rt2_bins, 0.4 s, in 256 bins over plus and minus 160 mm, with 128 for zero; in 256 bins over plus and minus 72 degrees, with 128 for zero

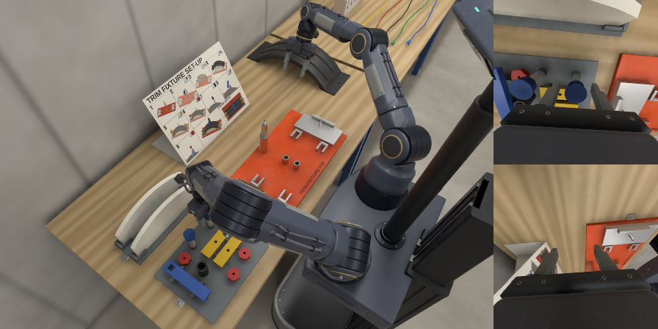R 576 -438 161, -1 43 -90, -100 0 1, 70. L 468 252 80, 0 1 -100, 0 -100 -1, 60. Base. Camera 62 595 1046, 35 -48 -80, -81 -58 -1

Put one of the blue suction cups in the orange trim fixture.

0 128 128 128 128 128 128 93 128 128 128 128 128 128 193 128 128 128
